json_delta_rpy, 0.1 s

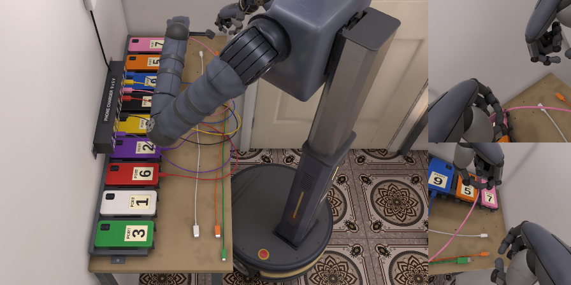R 399 -125 142, 0 0 -100, 98 17 0, 0, tips 17 36 106, 18 58 108, 7 43 74, -10 40 66, -21 39 60. L 491 6 154, 22 -22 -95, -63 71 -31, 0, tips 18 -41 107, 19 -53 108, 7 -46 63, -11 -43 55, -22 -42 51. Base. Camera -327 816 1144, 37 -44 -82, -76 -65 0

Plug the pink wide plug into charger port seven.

{}
